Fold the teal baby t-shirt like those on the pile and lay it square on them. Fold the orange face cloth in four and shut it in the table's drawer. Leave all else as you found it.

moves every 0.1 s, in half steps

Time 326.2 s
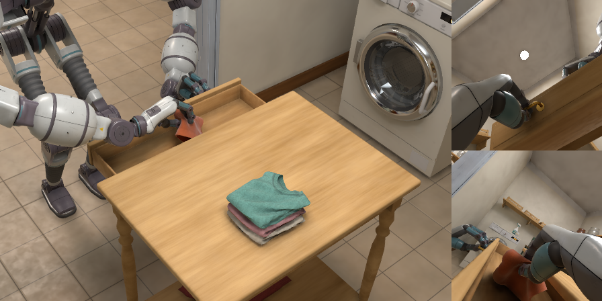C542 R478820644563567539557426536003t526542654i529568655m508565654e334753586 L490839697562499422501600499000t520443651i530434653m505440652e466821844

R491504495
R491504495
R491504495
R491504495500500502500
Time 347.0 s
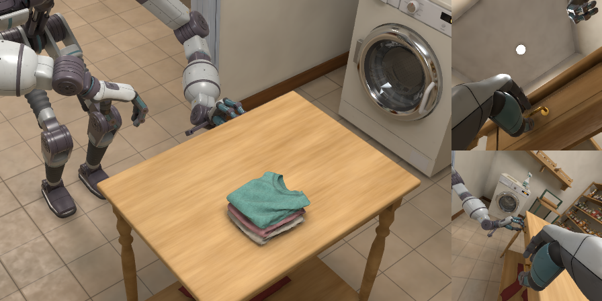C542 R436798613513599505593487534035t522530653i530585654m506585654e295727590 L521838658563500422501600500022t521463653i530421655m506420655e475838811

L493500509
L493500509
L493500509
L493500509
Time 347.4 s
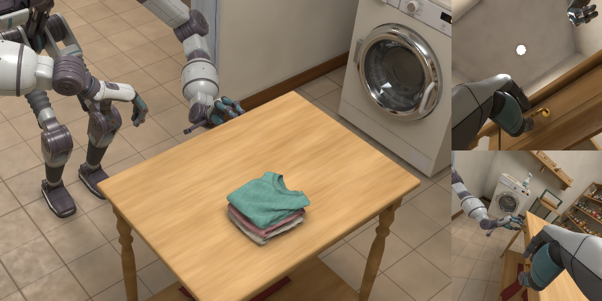C542 R436798613513599505593487534035t522530653i530585654m506585654e295727590 L519838660563500422501600500022t521463653i530421655m506421654e474838813

L493500509
L493500509500502502500
L493498509
L493498509500500500500
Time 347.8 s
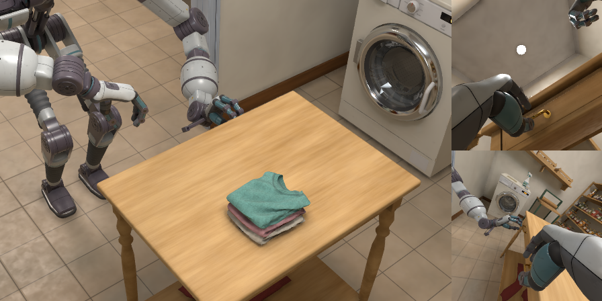C542 R436798613513599505593487534035t522530653i530585654m506585654e295727590 L518838662562500421500600500022t521463653i530421655m506421654e474837815

L493500509
L493500509
L493500509
L495500507
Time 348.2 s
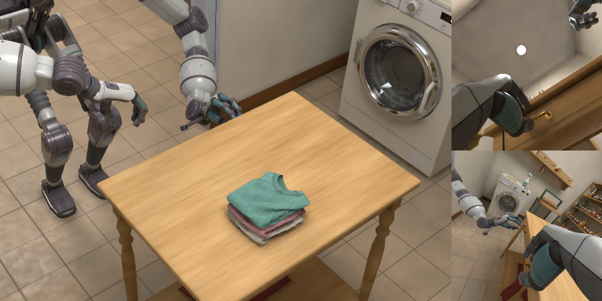C542 R436798613513599505593487534035t522530653i530585654m506585654e295727590 L516838664562500422500600500022t521463653i530421655m506421654e474836817

L497500504
hold
hold
L497492504504500503500
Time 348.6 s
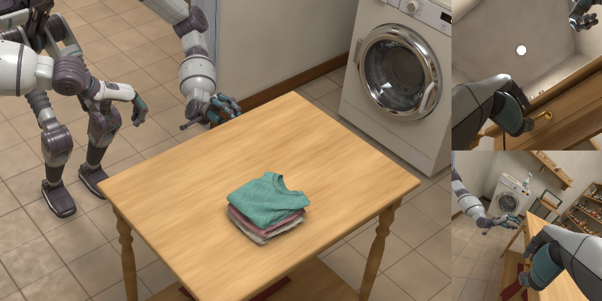C542 R436798613513599505593487534035t522530653i530585654m506585654e295727590 L516838665562500422500600500022t521463653i530421655m506421654e473836818

L493484507507500505500
L488476510511500510500
L484468512514500512500
L480456509520500515500
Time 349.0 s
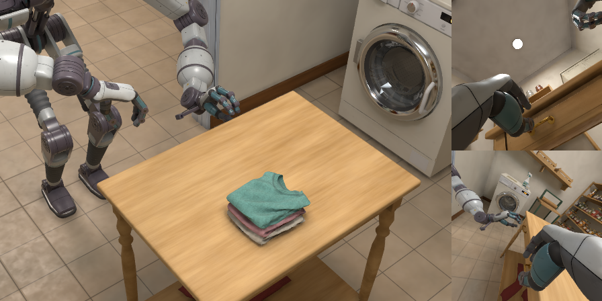C542 R436798613513599505593487534035t522530653i530585654m506585654e295727590 L513832667562512422493599510022t521463653i530421655m506421654e473833823

L481450505522502517500
L482446499523502520500
L485444494523500520500
L486442488523502520500
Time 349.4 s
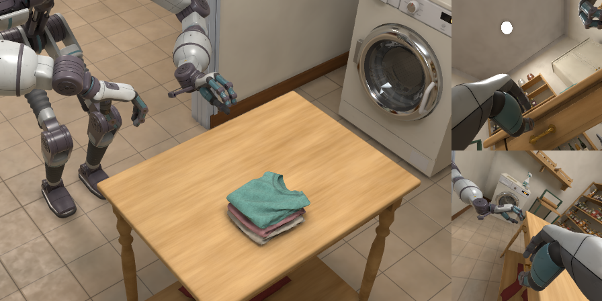C542 R436798613513599505593487534035t522530653i530585654m506585654e295727590 L509822667558534426479594526022t521463653i530421655m506421654e475827829

L488440482524504518500
L492442473524504518500
L495442463524504518500
L501442452525504520500e573456442
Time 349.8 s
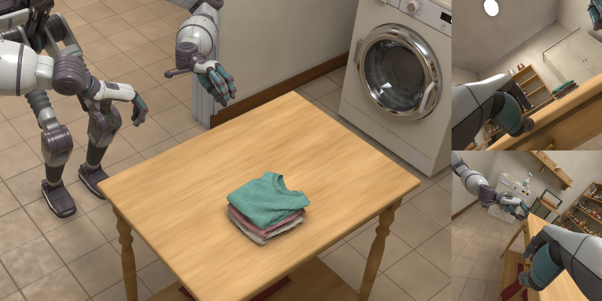C542 R436798613513599504593487534035t522530653i530585654m506585654e295727590 L508810660551553432469585543022t521463653i530421655m506421654e488817825

L504440444525506520500e559480428
L502446444522506517500e546494422
L501456450518504515500e543490425
L504466460513504510500
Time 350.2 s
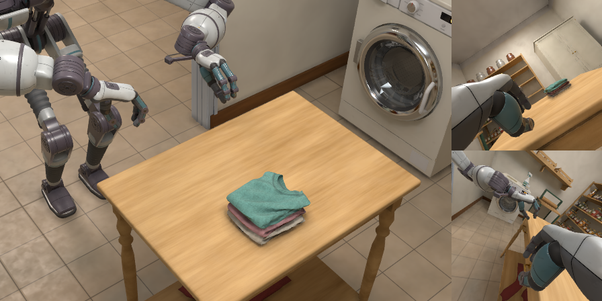C542 R436798613512599504593487534035t522530653i530585654m506585654e295726590 L508800649542568440462573556022t521463653i530421655m506421654e499814809

L504476470509502507500
hold
L501496496
L500500500500502500500
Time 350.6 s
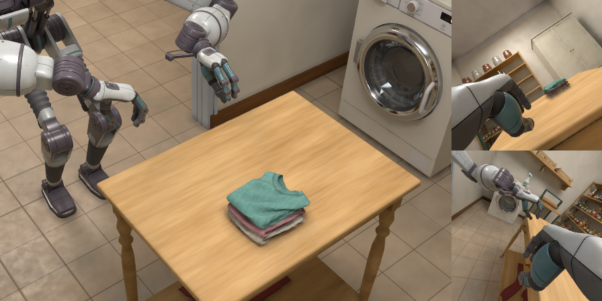C542 R436798613513599505593487534035t522530653i530585654m506585654e295726590 L508798647540571442460571559022t521463653i530421655m506421654e503812803

hold
hold
Li500499500
Lt518493500i501484502m500493502
Lt548472490i503455498m499464507
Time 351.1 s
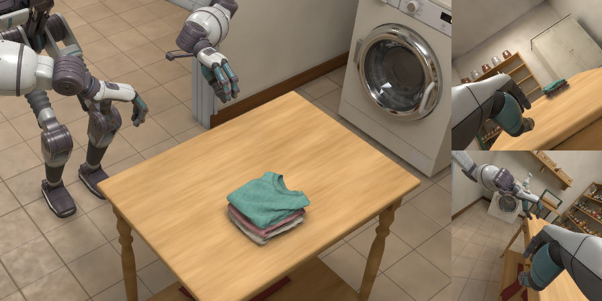C542 R436798613513599505593487534035t522530653i530585654m506585654e295726590 L508798647539571441461571559023t525462654i530417655m506420655e503812803

Lt561450472i505425483m500427498
Lt545434453i506422466m501413480
Lt505432446i504453473m501429468
Lt487454462i502480483
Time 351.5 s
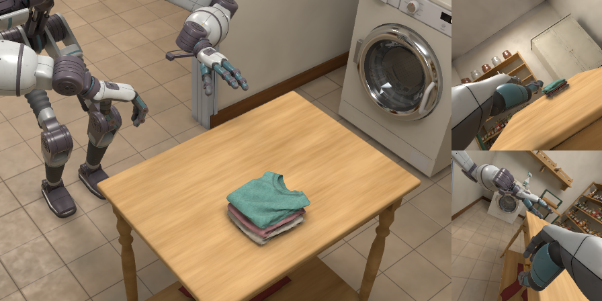C542 R436798613513599505593487534035t522530653i530585654m506585654e295726590 L508798647539571441461571559044t590394609i536332629m506328642e503812803

Lt485479483i501494493m500484486
Lt491494497i501493493m500494493
L500500498
L499500490502500500500
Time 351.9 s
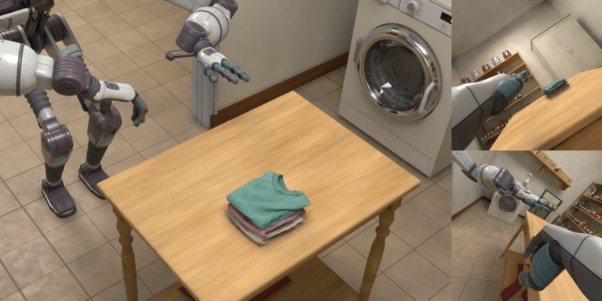C542 R436798613513599505593487534035t522530653i530585654m506585654e295726590 L508798647539571441461571559035t573372592i537323620m506311627e503812803

L501500478504500503500t499500500
L502500460505500505500t501500500
L504498446505500505500t500500499
L504500432507502505500t500500499
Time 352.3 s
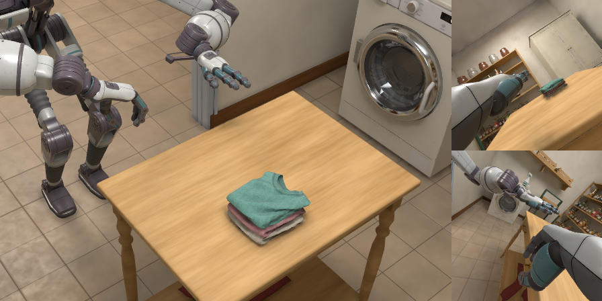C542 R436798613513599504593487534035t522530653i530585654m506585654e295726590 L508798639537574444459567561035t573372592i537322620m506311626e504814793

L505498424509502505500t499500500e515504409
L506500420511502506500e514498405
L508500418511502508500e509496406
L511500421509502507500
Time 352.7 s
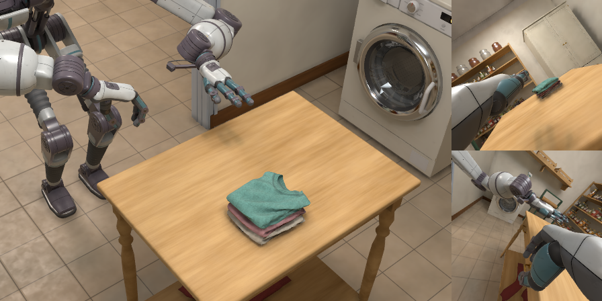C542 R436798613513599504593487534035t522530653i530585654m506585654e295726590 L509799622533580450457560567035t572372592i537322620m506311626e506815773

L513502423509502507500
L515504423509504507500
L515502421509504507500
L517502424509502505500e501480421
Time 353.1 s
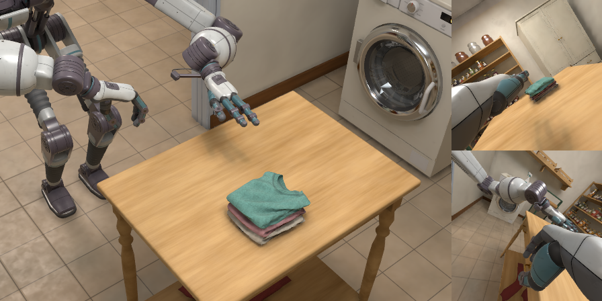C542 R436798613512599504593487534035t522530653i530585654m506585654e295726590 L512800606528585455456553573035t572372592i537322620m506311626e506813755

L519504426509502505500
L522504428509502507500
L522506428509502507500
L524506429509502505500
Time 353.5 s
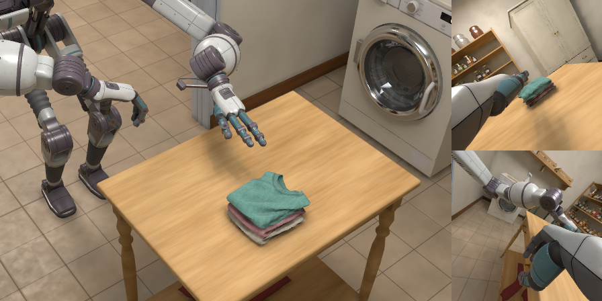C542 R436798613513599504593487534035t522530653i530585654m506585654e295726590 L516800591523590462454544577035t572372592i537322620m506311626e505808738

L526510429507500505500
L528512431e489480440
L530518434
L532522434
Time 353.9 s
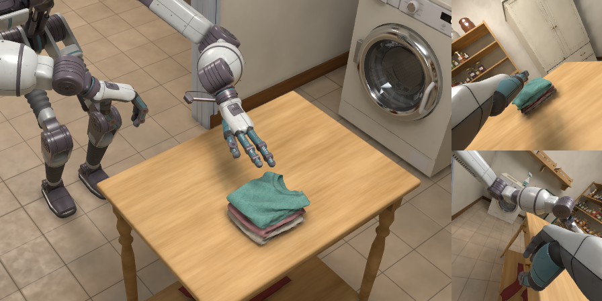C542 R436798613513599504593487534035t522530653i530585654m506585654e295727590 L521803576520592466454540579035t572372592i537322620m506311626e503803724

L532528436
L530528444
L527526453
L519520466
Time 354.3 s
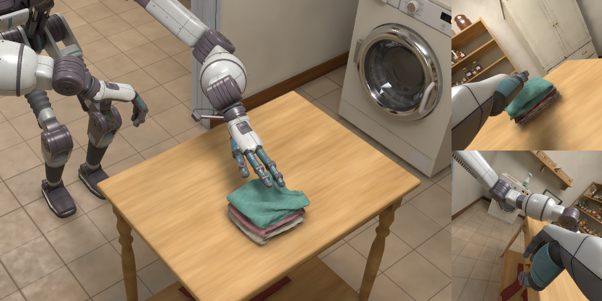C542 R436798613513599504593487534035t522530653i530585654m506585654e295727590 L526808563520592466454540579035t572372592i537322620m506311626e498801714

L513514478498500500500
L510508489
hold
hold
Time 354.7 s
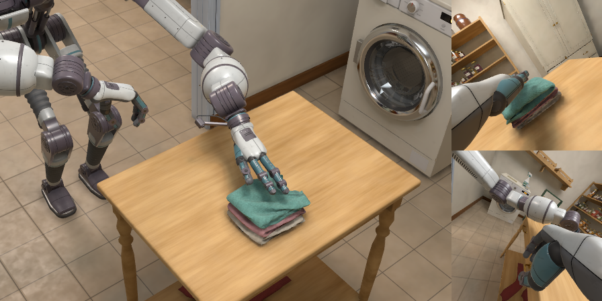C542 R436798613513599505593487534035t522530653i530585654m506585654e295727590 L528810560520591465454540579035t572372592i537322620m506311626e497801711

hold
L500512500
L500524500e501504506
L500530500
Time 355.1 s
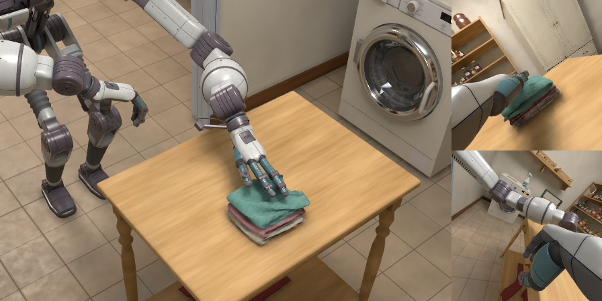C542 R436798613513599505593487534035t522530653i530585654m506585654e295727590 L528813560520591465454541579035t572372592i537322620m506311626e497802712

L500526498
L498528498
L498524498
L500514500498502498500
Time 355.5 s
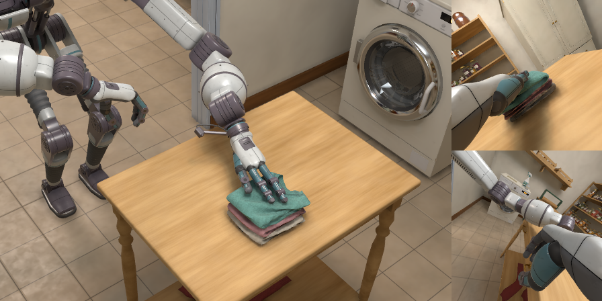C542 R436798613513599505593487534035t522530653i530585654m506585654e295727590 L528818560520591465454541579035t572372592i537322620m506311626e496804713

hold
L500502502500500500500
hold
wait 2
L500504500
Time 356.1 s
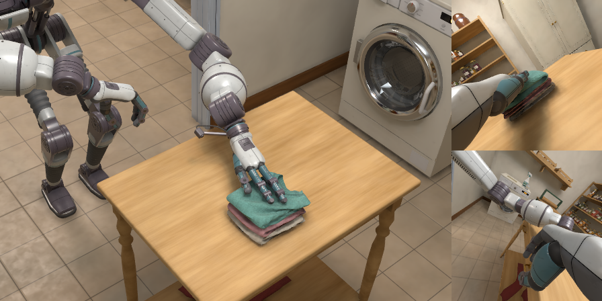C542 R436798613513599505593487534035t522530653i530585654m506585654e295727590 L528819560521591464454541579035t572372592i537322620m506311626e496804713

L500506500
L500508500
L500508500
L500510500
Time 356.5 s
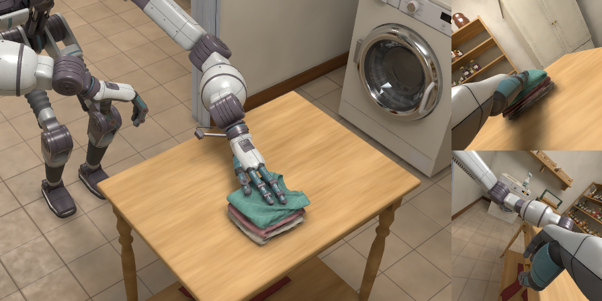C542 R436798613513599505593487534035t522530653i530585654m506585654e295727590 L528820560521591464454541579035t572372592i537322620m506311626e495805713

L500508500
L500508500
L500508500
L500508500m501500500
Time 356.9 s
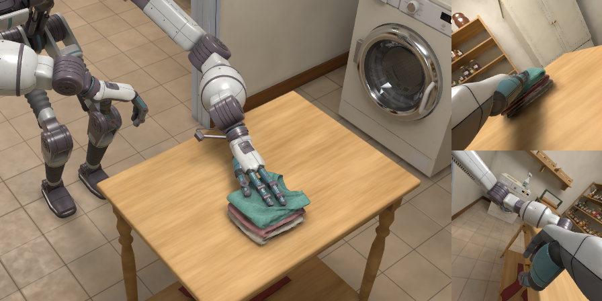C542 R436798613513599505593487534035t522530653i530585654m506585654e295727590 L528822560521591464454541579036t572372592i537322619m506310625e495806713

L500508500
L500508500i500500499
Lm500501502
L500506500t501500500i501500498
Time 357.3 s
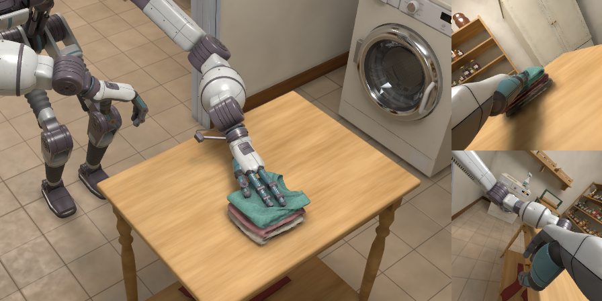C542 R436798613513599505593487534035t522530653i530585654m506585654e295727590 L528823560521591464454542579036t572372592i537323621m506309624e495806714

Li501500498m500502503
L500508500i501500498
Li500500497m500502502
L500508500i500499496m500502502
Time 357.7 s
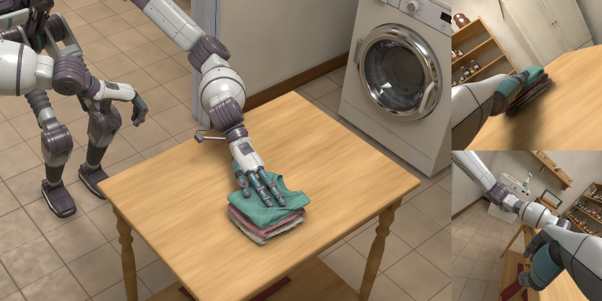C542 R436798613513599505593487534035t522530653i530585654m506585654e295727590 L528823560521591463454542578035t573372592i538323621m506310625e495807714

L500508500i501497492m500503502
L500508500
L500508502i501500498
L500508502i500502504
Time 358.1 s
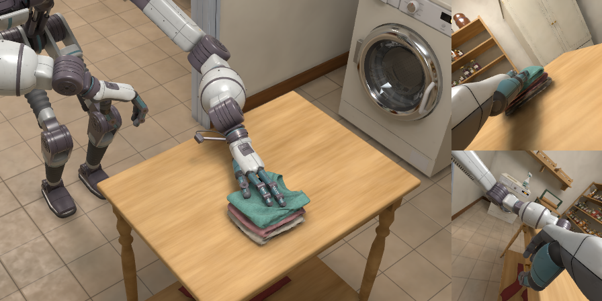C542 R436798613513599505593487534035t522530653i530585654m506585654e295727590 L528823560521591463455542578036t573372591i538321614m506310624e495807714

L500508500i499502505m500503504
L500508500t500500501i499501504
L500508500i499503505m500504505
Li500501503m500504505
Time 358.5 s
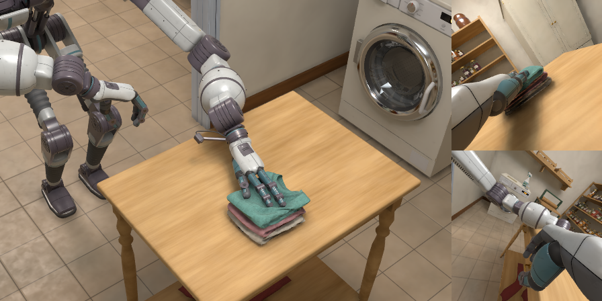C542 R436798613513599505593487534035t522530653i530585654m506585654e295727590 L528824560521591463455542578036t573372592i538322618m506309624e495807714

Lt501501500m500505506
Lt500500501
hold
Li499501501
L500502500500500500500
